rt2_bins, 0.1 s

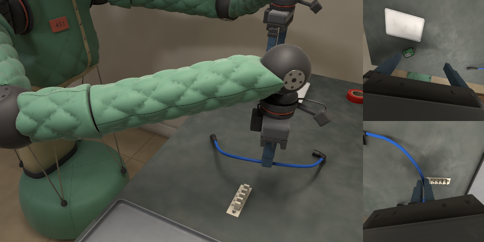R 960 -282 88, 0 0 -100, 26 -96 0, 6. L 858 107 169, 0 0 -100, 0 -100 0, 110. Camera 1053 -849 560, -38 73 -57, 88 47 1

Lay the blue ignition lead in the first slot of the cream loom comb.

0 127 122 119 128 129 122 255 128 128 128 128 128 128 0
